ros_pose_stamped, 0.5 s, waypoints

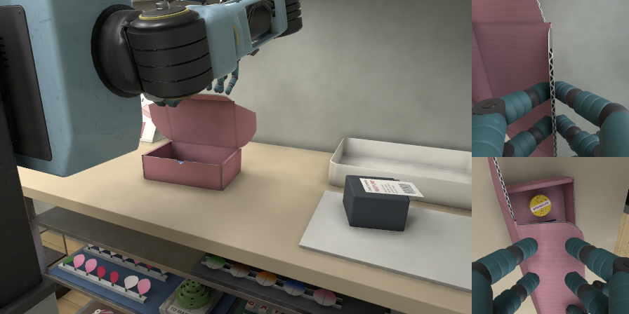R 517 -63 1115, -23 12 -97, -97 1 23, 23, tips 19 -19 131, 19 21 132, -19 22 132, -19 -19 131. L 473 52 1093, 93 0 -38, 38 -1 93, 0, tips 19 8 130, 19 -4 130, -19 -2 130, -19 10 132. Base. Camera -280 -493 1223, 85 40 -33, 43 -90 1
right_pose: {position: {x: 0.5165, y: -0.0629, z: 1.1152}, orientation: {x: 0.692, y: -0.710, z: -0.124, w: 0.042}}
right_gripper: {position: 0.0234}
right_thumb: {thumb_x: 0.0190, thumb_y: -0.0186, thumb_z: 0.1313}
right_index: {index_x: 0.0186, index_y: 0.0210, index_z: 0.1317}
right_middle: {middle_x: -0.0186, middle_y: 0.0219, middle_z: 0.1319}
right_ring: {ring_x: -0.0186, ring_y: -0.0187, ring_z: 0.1314}
left_pose: {position: {x: 0.4733, y: 0.0522, z: 1.0925}, orientation: {x: 0.590, y: 0.583, z: 0.398, w: 0.391}}
left_gripper: {position: 0.0000}
left_thumb: {thumb_x: 0.0188, thumb_y: 0.0079, thumb_z: 0.1303}
left_index: {index_x: 0.0186, index_y: -0.0042, index_z: 0.1295}
left_middle: {middle_x: -0.0186, middle_y: -0.0019, middle_z: 0.1298}
left_ring: {ring_x: -0.0186, ring_y: 0.0105, ring_z: 0.1320}
base: {forward: 0.0000, left: 0.0000, turn_left: 0.000}

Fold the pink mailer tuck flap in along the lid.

right_pose: {position: {x: 0.5195, y: -0.0453, z: 1.0880}, orientation: {x: 0.689, y: -0.709, z: -0.133, w: 0.061}}
right_gripper: {position: 0.0214}
right_thumb: {thumb_x: 0.0189, thumb_y: -0.0187, thumb_z: 0.1315}
right_index: {index_x: 0.0186, index_y: 0.0188, index_z: 0.1315}
right_middle: {middle_x: -0.0186, middle_y: 0.0180, middle_z: 0.1308}
right_ring: {ring_x: -0.0186, ring_y: -0.0191, ring_z: 0.1315}
left_pose: {position: {x: 0.4691, y: 0.0502, z: 1.0798}, orientation: {x: 0.559, y: 0.548, z: 0.436, w: 0.443}}
left_thumb: {thumb_x: 0.0185, thumb_y: -0.0190, thumb_z: 0.1138}
left_index: {index_x: 0.0186, index_y: 0.0291, index_z: 0.1044}
left_middle: {middle_x: -0.0186, middle_y: 0.0306, middle_z: 0.1031}
left_ring: {ring_x: -0.0186, ring_y: -0.0274, ring_z: 0.1036}
